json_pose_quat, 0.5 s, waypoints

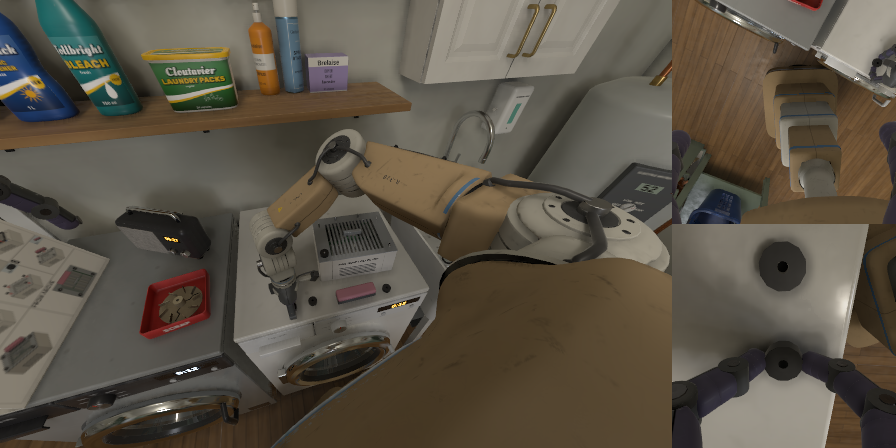R 377 -181 17, 0 0 -100, -88 48 0, 22, tips 0 -20 145, 0 18 146. L 398 96 486, 0 0 -100, 0 -100 0, 126, tips 0 75 146, 0 -74 147. Base. Head -45 44. Camera 75 -59 645, 51 -51 -70, -71 -71 0
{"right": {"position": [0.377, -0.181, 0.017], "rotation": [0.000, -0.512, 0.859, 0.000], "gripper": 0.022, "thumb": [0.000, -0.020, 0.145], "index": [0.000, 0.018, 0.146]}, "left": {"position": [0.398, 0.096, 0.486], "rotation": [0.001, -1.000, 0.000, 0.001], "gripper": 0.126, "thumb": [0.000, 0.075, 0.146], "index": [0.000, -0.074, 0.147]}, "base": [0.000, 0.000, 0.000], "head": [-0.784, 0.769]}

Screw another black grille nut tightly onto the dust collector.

{"right": {"position": [0.377, -0.199, 0.076], "rotation": [0.001, -0.553, 0.833, 0.000], "gripper": 0.007, "thumb": [0.000, -0.008, 0.141], "index": [0.000, 0.001, 0.139]}, "left": {"position": [0.399, 0.096, 0.486]}}
